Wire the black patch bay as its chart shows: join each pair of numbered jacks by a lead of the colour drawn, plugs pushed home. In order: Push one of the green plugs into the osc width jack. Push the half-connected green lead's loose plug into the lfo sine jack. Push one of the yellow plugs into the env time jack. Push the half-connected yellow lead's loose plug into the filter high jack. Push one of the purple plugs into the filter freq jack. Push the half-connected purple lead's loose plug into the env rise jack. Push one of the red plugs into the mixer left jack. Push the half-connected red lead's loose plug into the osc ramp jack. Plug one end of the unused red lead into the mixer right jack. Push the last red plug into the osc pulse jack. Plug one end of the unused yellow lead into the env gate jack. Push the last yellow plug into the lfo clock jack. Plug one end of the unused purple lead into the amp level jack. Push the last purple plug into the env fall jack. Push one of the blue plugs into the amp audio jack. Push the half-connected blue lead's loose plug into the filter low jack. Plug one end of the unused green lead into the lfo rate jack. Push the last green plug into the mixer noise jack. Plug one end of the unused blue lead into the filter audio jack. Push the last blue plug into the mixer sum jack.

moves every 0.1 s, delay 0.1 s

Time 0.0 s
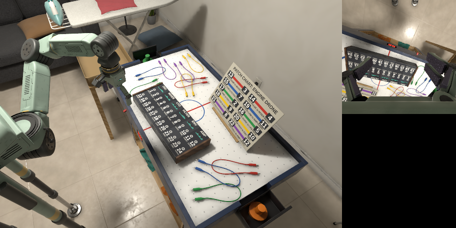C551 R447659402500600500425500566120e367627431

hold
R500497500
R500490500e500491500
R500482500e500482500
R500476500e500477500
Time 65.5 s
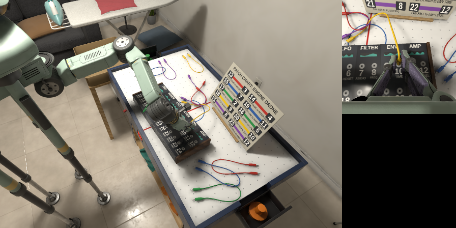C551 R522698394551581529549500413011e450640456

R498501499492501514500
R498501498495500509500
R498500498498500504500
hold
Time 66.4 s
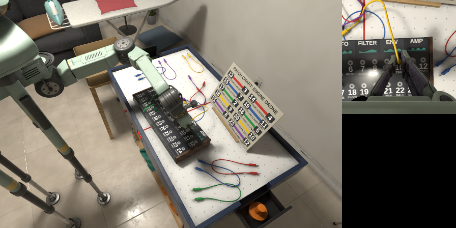C551 R521699394534592519549500413011e450642457

R500509499
R499510499
R499512499
R500514499
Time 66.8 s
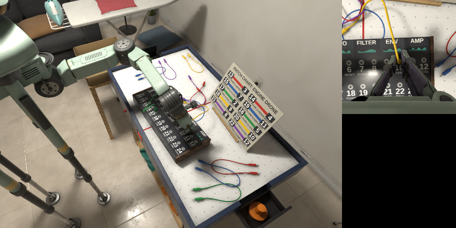C551 R521700394534592519549500413011e450643457

R500513499
R500513499
hold
hold
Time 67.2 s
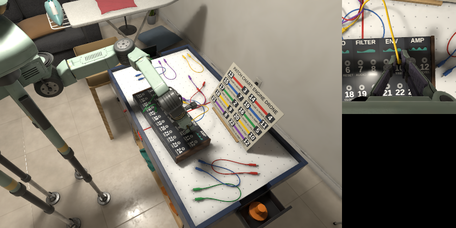C551 R521701394534592519549500413010e450643457

R500507499
R500501499500501501510
R500500499500501501509
R500500500499500501500
hold
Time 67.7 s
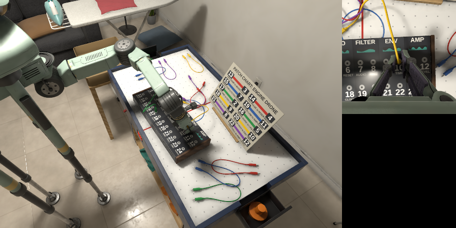C551 R521701393533592519548500412015e450643457

R500499501
hold
hold
R499496499
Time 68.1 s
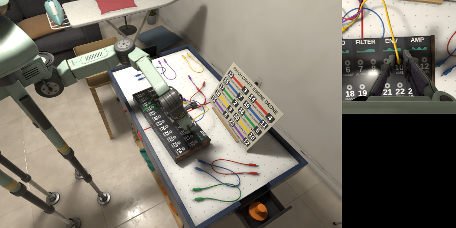C551 R521701393533593518549500413020e450643457

R497491498
R495482497
R494473497500501500506
R494461497501502501500
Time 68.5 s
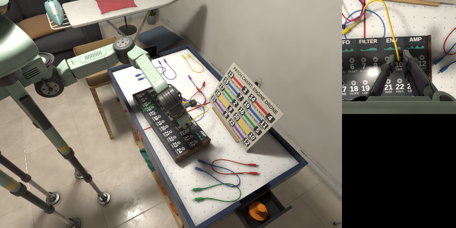C551 R520695393533593518549500413020e450641457

R495449497501503502500
R497439499501504503500
R499436503501506504500
R501443514501510505500
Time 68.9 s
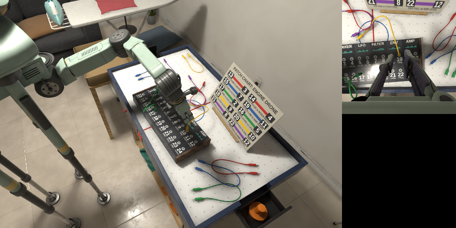C551 R518674392531593517544502410026e448631455

R501454527502514507500
R502472544502519510500
R503485556502524512500
R503495567501527513500
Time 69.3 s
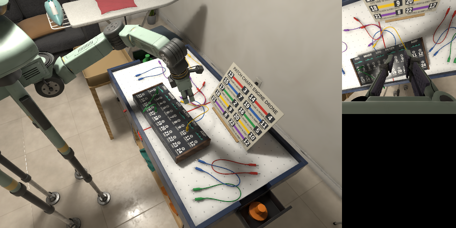C551 R519657405524596513522508403026e444623458

R503500569500528512500
R503504570499529512500
R503510562499527511500
R502523551499523509500
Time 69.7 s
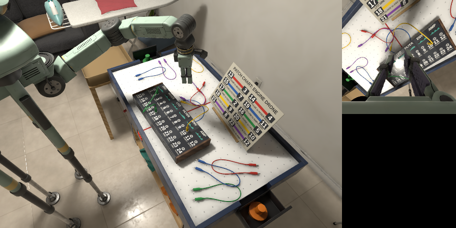C551 R520657433510599505481507402026e438626469

R501536538499519507500e494514515
R501552523499514504500e495520516
R501562510499509502500
R500568502499506502500
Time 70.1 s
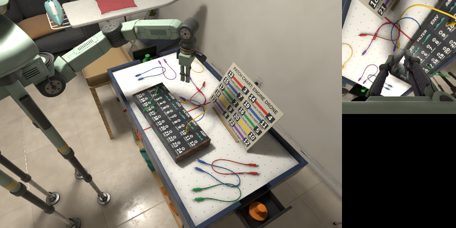C551 R520673447502600501457502410026e436632476

R501564500500504502500
R500555499500503501500
R500543500500502500500
R500527500
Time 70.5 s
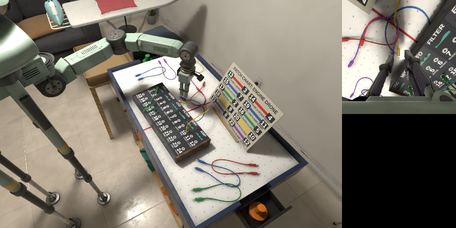C551 R520699447500600501452501412026e436645479

R500516500
R500507500
R500502500
hold
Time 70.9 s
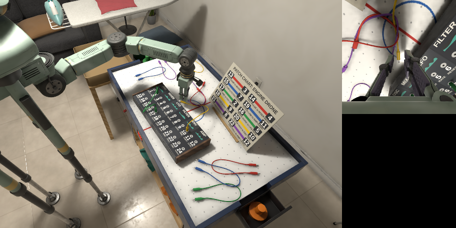C551 R520705447500600501452501412026e436649480

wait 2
R500507501499498500500
R500515502499497500500
R500523502499496501500
R501524501500497500500
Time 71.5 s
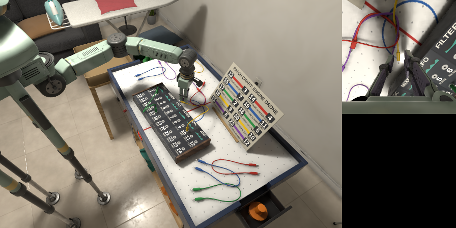C551 R520706447500600500453500412026e436651481

R501521501500498500500
R500514501
R499509501
R498508501500500501482
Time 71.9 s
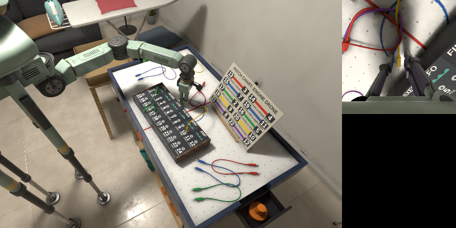C551 R521714448500600500456500410025e436654480

hold
hold
hold
R499506501
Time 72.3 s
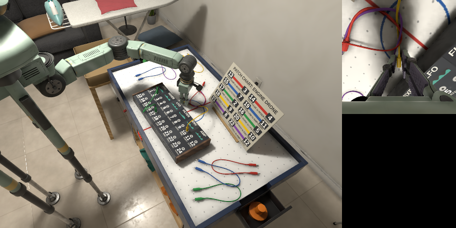C551 R520715448500600500456500410010e436654480

hold
R499505501500500501497
hold
hold
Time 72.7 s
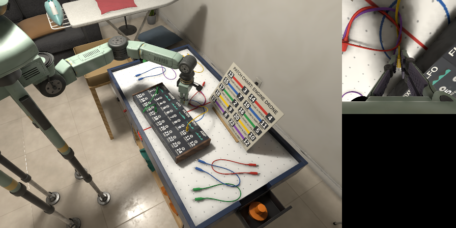C551 R521715448500600500456500410009e436654480

hold
hold
R500501500500500500500
hold
hold
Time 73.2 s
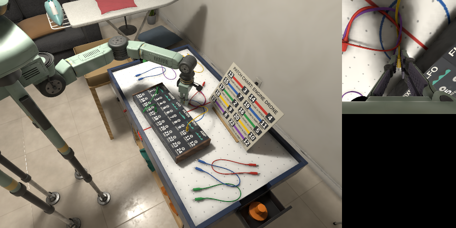C551 R520715448500600500456500410009e436654480

hold
R500500500
hold
hold
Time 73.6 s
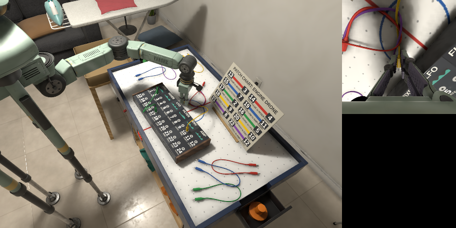C551 R520715448500600500456500410009e436654480

hold
hold
hold
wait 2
R500500500500500500518
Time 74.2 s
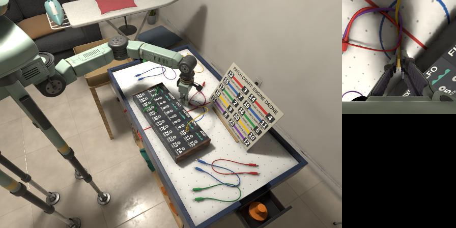C551 R520715448500600500456500410008e436654480

hold
hold
hold
hold
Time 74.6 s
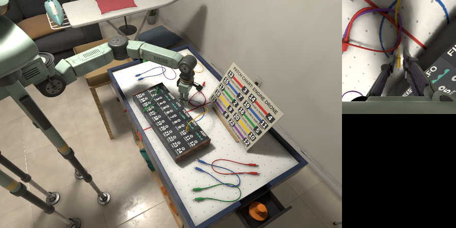C551 R520714448500600500456500410024e436654480

hold
hold
R500498500
R500495501
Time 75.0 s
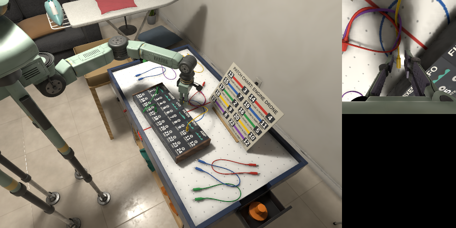C551 R520715448500600500456500410026e436654480

R500486501
R499478500
R499478500
R500484500
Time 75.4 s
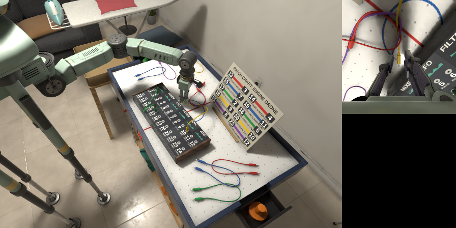C551 R520708448500600500456500410026e436651480

R501491500
hold
hold
hold
